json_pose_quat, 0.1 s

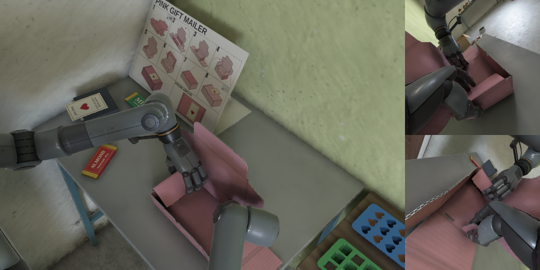R 559 -156 25, 24 -2 -97, 5 100 -1, 0, tips 17 40 123, 24 53 125, 6 53 123, -13 53 121. L 553 32 51, 0 0 -100, -1 100 0, 50, tips 17 -13 124, 27 -81 125, 6 -78 124, -16 -81 121. Base. Camera 137 -507 1024, 44 49 -75, 74 -68 0
{"right": {"position": [0.559, -0.156, 0.025], "rotation": [0.120, 0.023, 0.993, -0.007], "gripper": 0.000, "thumb": [0.017, 0.040, 0.123], "index": [0.024, 0.053, 0.125], "middle": [0.006, 0.053, 0.123], "ring": [-0.013, 0.053, 0.121]}, "left": {"position": [0.553, 0.032, 0.051], "rotation": [0.000, -0.006, 1.000, 0.002], "gripper": 0.050, "thumb": [0.017, -0.013, 0.124], "index": [0.027, -0.081, 0.125], "middle": [0.006, -0.078, 0.124], "ring": [-0.016, -0.081, 0.121]}, "base": [0.000, 0.000, 0.000]}

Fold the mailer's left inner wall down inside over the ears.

{"right": {"position": [0.559, -0.158, 0.011], "rotation": [0.112, 0.023, 0.993, -0.008], "thumb": [0.021, 0.065, 0.111], "index": [0.023, 0.036, 0.117], "middle": [0.006, 0.047, 0.120], "ring": [-0.013, 0.050, 0.120]}, "left": {"position": [0.555, 0.031, 0.048], "rotation": [-0.002, -0.006, 1.000, 0.001], "gripper": 0.044, "thumb": [0.017, -0.018, 0.124], "index": [0.027, -0.076, 0.125], "middle": [0.006, -0.079, 0.125], "ring": [-0.016, -0.076, 0.121]}}
